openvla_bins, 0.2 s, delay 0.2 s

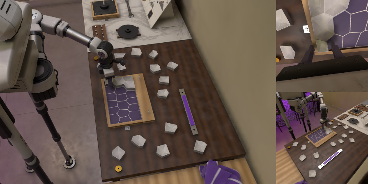R -156 -63 1475, 0 61 79, 29 76 -58, 53. Base. Camera 1154, 0 -62 -78

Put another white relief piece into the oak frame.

128 125 124 128 128 128 158 128 128 128
